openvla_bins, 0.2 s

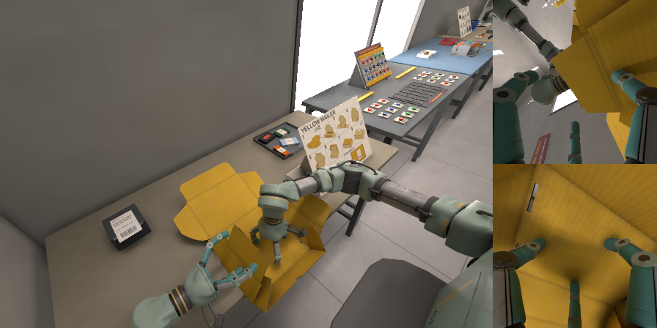R 87 274 740, 6 77 63, -78 43 -46, 98, tips 0 -57 147, 50 29 146, -48 28 146. L -22 252 591, 78 -38 49, 1 80 60, 121, tips 0 69 146, 59 -34 146, -59 -34 147. Base. Camera 703, -6 -77 -64

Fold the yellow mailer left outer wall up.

128 128 128 128 128 128 186 128 128 128 128 128 128 128 128 128 132 128 131 127 128 128 217 128 128 128 128 128 128 128 128 128 128 128 128
